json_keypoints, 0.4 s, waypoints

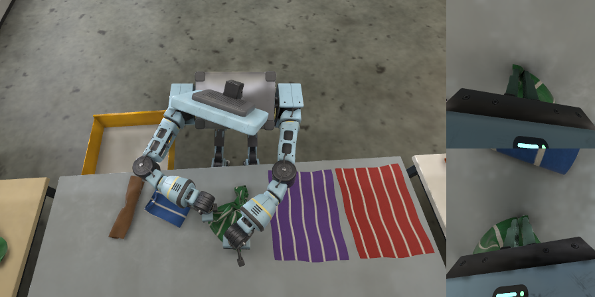R 531 -114 814, -1 0 -100, -99 -12 1, 10. L 678 20 815, 12 1 -99, 0 -100 -1, 10. Base. Camera 776 23 2000, -45 -7 -89, -4 100 -5
{"right": {"points": [532.0, -113.6, 933.6, 545.9, -112.2, 813.5, 516.5, -115.8, 813.7]}, "left": {"points": [664.7, 18.6, 933.8, 678.5, 4.8, 814.4, 678.4, 35.1, 814.8]}, "base": [0.0, 0.0, 0.000]}

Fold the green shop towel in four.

{"right": {"points": [536.5, -113.6, 929.6, 546.9, -112.8, 809.5, 523.5, -115.7, 809.7]}, "left": {"points": [664.7, 16.2, 931.9, 678.8, 5.8, 812.6, 678.8, 29.4, 812.8]}, "base": [0.0, -0.1, 0.000]}
